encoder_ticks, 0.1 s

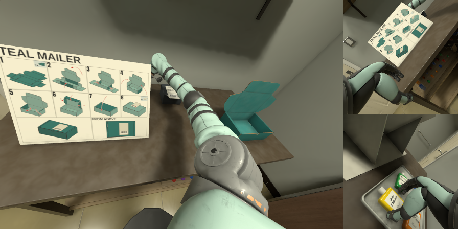R joints 57 65 -14 55 124 -99 -30, 612 -464 33, 0 0 -100, 62 78 0, 55, tips 13 6 105, 18 73 105, 4 73 106. L joints 47 88 -25 138 95 -56 32, 441 180 97, 10 -12 -99, -64 76 -16, 44, tips 13 -11 105, 18 -68 105, 3 -68 106. Torso joints 138. Base. Head -54 35. Camera 186 -72 448, 30 -66 -69, -78 -58 22
2695,2791,1887,2673,3461,918,1705,55,13,6,105,18,73,105,4,73,106,2588,3046,1758,3616,3133,1408,2412,44,13,-11,105,18,-68,105,3,-68,106,138,0,0,2048,1430,2452

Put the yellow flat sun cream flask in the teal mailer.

2682,2781,1890,2671,3448,936,1687,54,13,6,105,18,73,106,4,73,106,2588,3047,1759,3617,3133,1409,2413,44,13,-11,105,18,-68,105,3,-67,106,138,0,0,2048,1431,2452
